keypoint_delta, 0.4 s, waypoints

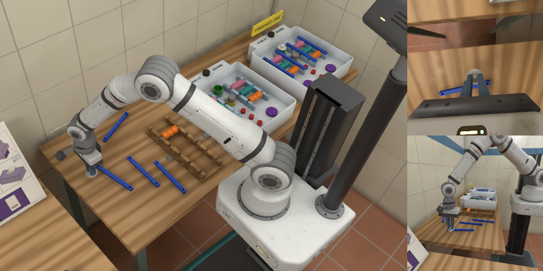R -315 1191 868, 0 100 0, -70 0 71, 12. Base. Camera 1255, 5 75 66, 100 -7 0

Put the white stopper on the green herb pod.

R609438608492500508509500491 B500500500
